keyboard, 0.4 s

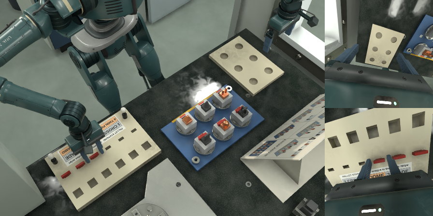R -253 1044 476, 12 98 -17, -79 -1 -61, 44. L 385 901 845, 0 100 0, -76 0 -65, 110. Base. Camera 1085, -2 85 53, 100 2 0

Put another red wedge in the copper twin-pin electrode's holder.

R> x40
